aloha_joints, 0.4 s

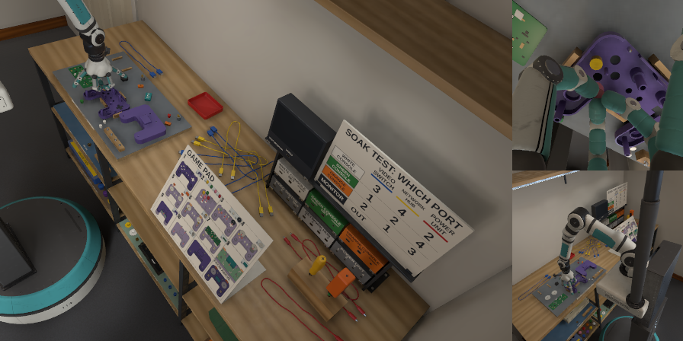R joints -16 53 105 1 21 119, 531 136 860, 0 0 -100, -24 -97 0, 8, tips 0 -12 133, 107 -34 135, 7 9 133, -7 10 133, -102 -33 138. Torso joints 829. Base. Camera 40 -1109 1983, 51 37 -78, 73 -66 17
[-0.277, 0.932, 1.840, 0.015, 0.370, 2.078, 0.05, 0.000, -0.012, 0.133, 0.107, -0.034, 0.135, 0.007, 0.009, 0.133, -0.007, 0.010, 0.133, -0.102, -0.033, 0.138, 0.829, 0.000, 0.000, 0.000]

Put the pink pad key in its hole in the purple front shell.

[-0.277, 0.966, 1.821, 0.015, 0.355, 2.078, 0.00, 0.000, -0.010, 0.131, 0.107, -0.034, 0.135, 0.005, 0.007, 0.132, -0.005, 0.008, 0.131, -0.102, -0.033, 0.138, 0.829, 0.000, 0.000, 0.000]
